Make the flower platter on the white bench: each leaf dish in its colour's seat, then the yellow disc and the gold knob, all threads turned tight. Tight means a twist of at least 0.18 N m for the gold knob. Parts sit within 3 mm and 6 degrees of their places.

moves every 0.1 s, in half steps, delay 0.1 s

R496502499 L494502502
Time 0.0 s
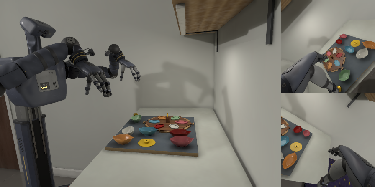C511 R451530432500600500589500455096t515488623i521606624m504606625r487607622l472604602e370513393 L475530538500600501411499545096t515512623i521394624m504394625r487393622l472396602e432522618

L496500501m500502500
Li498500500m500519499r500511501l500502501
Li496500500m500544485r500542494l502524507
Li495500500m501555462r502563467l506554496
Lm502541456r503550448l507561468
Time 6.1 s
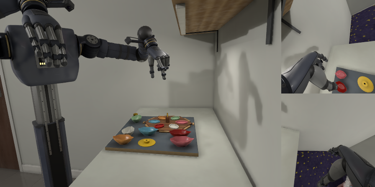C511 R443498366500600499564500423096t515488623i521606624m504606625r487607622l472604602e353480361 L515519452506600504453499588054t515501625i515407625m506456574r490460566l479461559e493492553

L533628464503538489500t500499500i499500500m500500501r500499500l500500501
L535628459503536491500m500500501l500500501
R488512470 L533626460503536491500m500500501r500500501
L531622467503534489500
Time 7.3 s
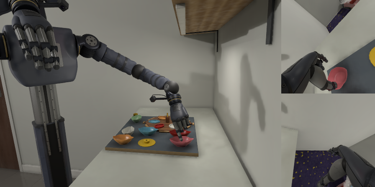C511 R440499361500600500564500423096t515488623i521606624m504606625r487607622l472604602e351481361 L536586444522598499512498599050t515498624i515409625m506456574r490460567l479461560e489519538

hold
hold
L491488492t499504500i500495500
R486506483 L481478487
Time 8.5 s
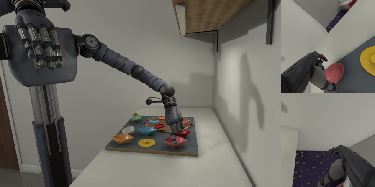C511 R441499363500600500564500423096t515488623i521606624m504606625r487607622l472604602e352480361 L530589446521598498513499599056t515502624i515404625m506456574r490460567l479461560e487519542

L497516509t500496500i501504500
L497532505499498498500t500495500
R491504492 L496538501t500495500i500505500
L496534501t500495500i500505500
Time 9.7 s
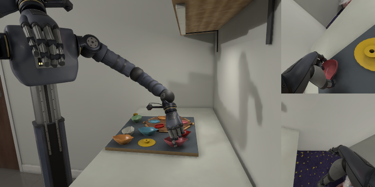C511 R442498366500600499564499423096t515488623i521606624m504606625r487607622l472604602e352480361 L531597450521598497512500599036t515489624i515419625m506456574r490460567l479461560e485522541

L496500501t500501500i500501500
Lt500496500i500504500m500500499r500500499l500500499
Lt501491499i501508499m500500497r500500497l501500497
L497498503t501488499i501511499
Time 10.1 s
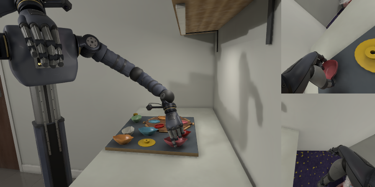C511 R441498365500600499564500423096t515488623i521606624m504606625r487607622l472604602e352480361 L531597449521598497511500599033t515488624i515422626m506456574r490460566l479461560e485522541

L497486503m500500497r500500497l501499497
L497470503t500488499i500512498m500500497r500500497l501500497e513492481
L499446504m500500497r500500497l500500498
L502428512i501512498m500500497r500500497l500500498
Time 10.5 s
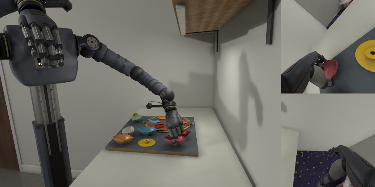C511 R441498365500600499564500423096t515488623i521606624m504606625r487607622l472604602e352480361 L531594449521598497511500599030t515486624i515424625m506456570r490460562l479460556e486520542

L507436535497502499500m500500497r500500497l500500498
L515456560
L524480587500504500500m500500497r500499497l500499498
L533494607500504500500
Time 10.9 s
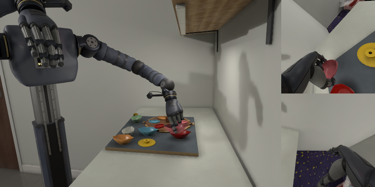C511 R441498365500600499564500423096t515488623i521606624m504606625r487607622l472604602e352480361 L533582455521598496513501599030t515486624i515424625m506456567r490460559l479461553e488511550

L537502620500506500500
L536502625500506500500m500499498r500499499l500499499
L533502626500506500500
L531502627500506500500
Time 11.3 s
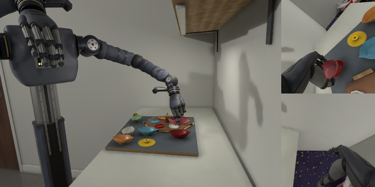C511 R441498365500600499564500423096t515488623i521606624m504606625r487607622l472604602e352480361 L541581479521598496517501599030t515486624i515424625m506456564r490459557l478459552e486501560

L529502627501506502500r499499499
L526500626501506502500
L523500615500506500500
L517506598500504500500e503528484
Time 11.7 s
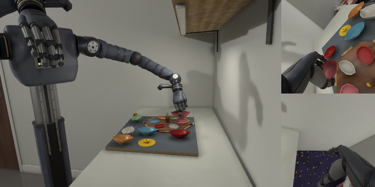C511 R441498365500600499564500423096t515488623i521606624m504606625r487607622l472604602e352480361 L548581501521598495520501598031t515486624i515424625m506455563r490458556l478459551e483497565

L507522567
L502536537502502499500
L494540513
L492532501
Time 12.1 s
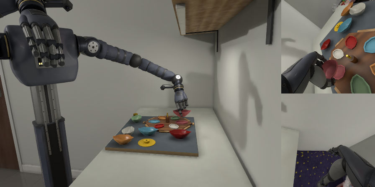C511 R442498366500600499564499423096t515488623i521606624m504606625r487607622l472604602e352480361 L554585519520598494523501597031t515486624i515424625m506455563r490458556l478459551e482502564

L489516497
hold
hold
hold
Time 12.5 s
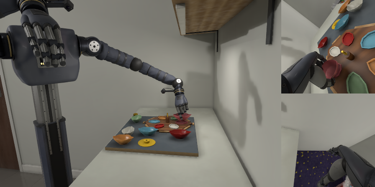C511 R442498366499600499564499423096t515488623i521606624m504606625r487607622l472604602e351481361 L554591519520598494524501597031t515486624i515424625m506455563r490458556l478459551e482506562

L485502494499496498500
L484508490499494498500
L486512490
L488512495501498497500
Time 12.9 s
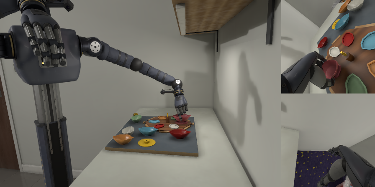C511 R442498367500600499564499423096t515488623i521606624m504606625r487607622l472604602e349481361 L554592518520598494522502598031t515486624i515424625m506455563r490458556l478459551e482506562

L489506497
L491498499
hold
hold
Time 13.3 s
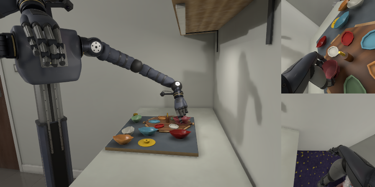C511 R442498366499600499564499423096t515488623i521606624m504606625r487607622l472604602e348482360 L553595518520598494521501598031t515486624i515424625m506455563r490458556l478459551e482508562

Lt501491499i501508499
Lt500497500i500503500
Lt500501500i500499500
Lt500503500i500499500
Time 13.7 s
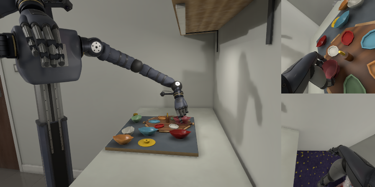C511 R441498366500600499564499423096t515488623i521606624m504606625r487607622l472604602e347482360 L554595518520598495520501598031t515485624i515423625m506455563r490458556l478459551e482507562

Lt500504500i500498500
Lt500504500i500496500
Lt500511500i500487500m500501505r500500503l500500503
Lt500513500i500484500m500502507r500501504l500501503
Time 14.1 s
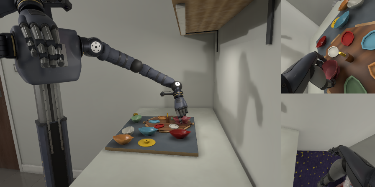C511 R441498365500600499564500423096t515488623i521606624m504606625r487607622l472604602e347482360 L553595517520598495521501598037t515490624i515421625m506455563r490458556l478459551e482508562

Lm500502508r500502507l501502506
Lm500500506r500500504l501501503
Lm500499504r500500503l500500503
Lr500500502l500500502
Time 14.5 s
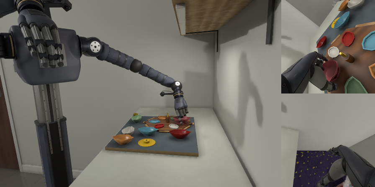C511 R441498365500600499564500423096t515488623i521606624m504606625r487607622l472604602e348482360 L553595517520598495521501598056t515502624i515405625m506457572r490459562l478460556e482508561

L492492509r500500502
L492480507m500500501r500500502
L490462509l501500501
L489434512500500500500r500501501
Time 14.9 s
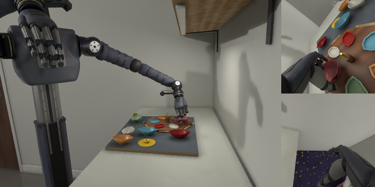C511 R441498365500600499564500423096t515488623i521606624m504606625r487607622l472604602e349481361 L553593517520598495521501598057t514503624i515405625m506456574r490459565l478460558e482507562

L480418515500506500500e513444513
L457430522500522500500e507440515
L431454529500538500500e500462513
L454420496496566480500e529416484
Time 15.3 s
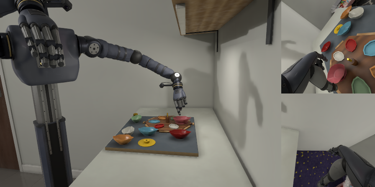C511 R441498365500600499564500423096t515488623i521606624m504606625r487607622l472604602e350481361 L550579518520598494528500596057t514503624i515405625m506457574r490460566l479460559e483492567

L401466511494574494500e538404462
L340520565506578511500
L326524573507582508500e503458491
L349496553503588501500e493470504
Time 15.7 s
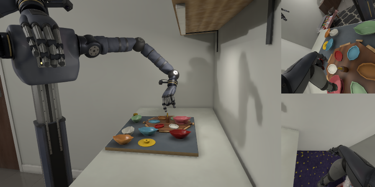C511 R442498366500600499564500423096t515488623i521606624m504606625r487607622l472604602e350481361 L537576520517597484565500576057t514503624i515405625m506457574r490460566l479460559e489472561

L359494537501588502500e486486515
L364504542503590501500e487504519
L377502536501586502500e487504519
L392504531501576502500e489510518
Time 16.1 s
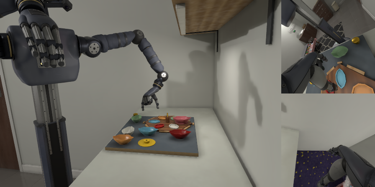C511 R441498366500600499564500423096t515488623i521606624m504606625r487607622l472604602e350481361 L504577533504598480599499515057t514503624i515405625m506457574r490460566l479460559e487461561

L414510526503560501500e492522520
L441530519502540499500e501548515
L464550512500522500500
L483554506501510502500
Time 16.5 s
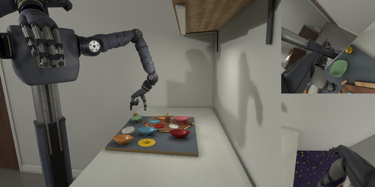C511 R441498365500600499564500423096t515488623i521606624m504606625r487607622l472604602e350481361 L486580538495598481596499471057t514503624i515405625m506457574r490460566l479460559e485461564

L495544504
L497526505
hold
hold
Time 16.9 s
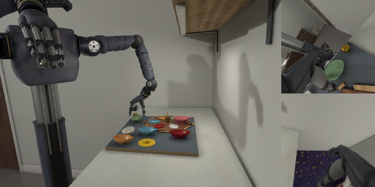C511 R441498365500600499564500423096t515488623i521606624m504606625r487607622l472604602e351481361 L484588538493598481594500467057t514503624i515405625m506457574r490460566l479460559e486470565

hold
hold
hold
Le496524508
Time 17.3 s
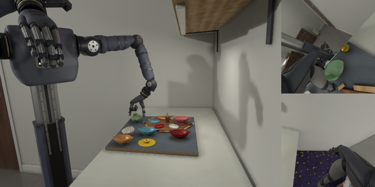C511 R441498365500600499564500423096t515488623i521606624m504606625r487607622l472604602e351481361 L484589539493598481594500467057t514503624i515405625m506457574r490460566l479460559e486470565

hold
Le496526508
L495502504
Le495526510
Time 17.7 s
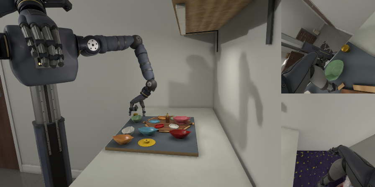C511 R441498365500600499564500423096t515488623i521606624m504606625r487607622l472604602e352480361 L484589539494598481595500467057t514503624i515405625m506457574r490460566l479460559e485471567

hold
hold
Le501522504
hold
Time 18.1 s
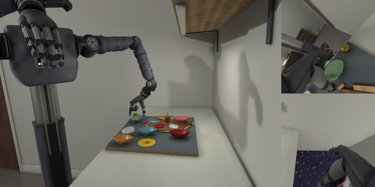C511 R441498365500600499564500423096t515488623i521606624m504606625r487607622l472604602e352480361 L484589539493598481595500467057t514503624i515405625m506457574r490460566l479460559e484472568

hold
hold
hold
hold
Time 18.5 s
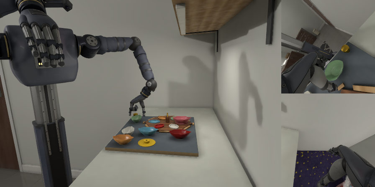C511 R441498366500600499564499423096t515488623i521606624m504606625r487607622l472604602e352480361 L484589539493598481595500467057t514503624i515405625m506457574r490460566l479460559e483473569

hold
hold
hold
L496516501499502498500t500494500i500506500
